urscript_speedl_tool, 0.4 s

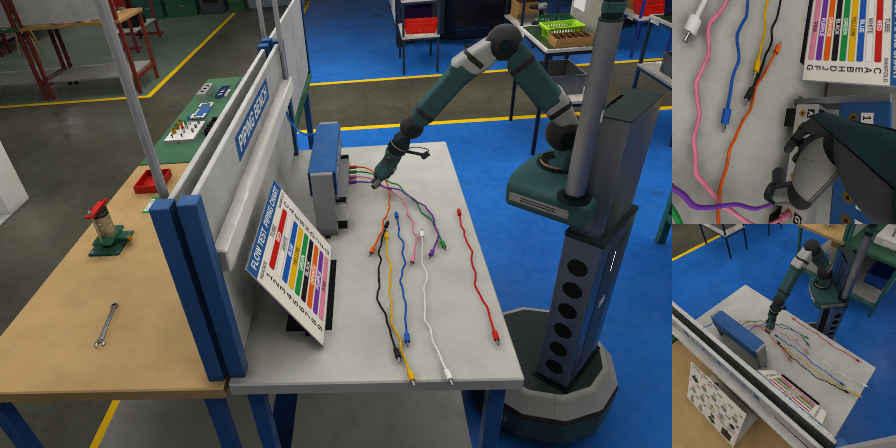R 88 849 1515, -11 82 56, -74 31 -60, 16, tips 17 25 107, 17 69 108, 7 43 74. Base. Camera 964, -5 55 83, 100 9 0

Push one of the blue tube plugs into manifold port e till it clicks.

speedl(in_tool([0.072, -0.013, -0.027, -0.17, 0.21, 0.62]), a=5)
rq_move(214)
set_thumb([0.000, 0.000, 0.000])
set_index([0.000, 0.000, 0.000])
set_middle([0.000, 0.000, 0.000])
set_base([0.000, 0.000, 0.000])
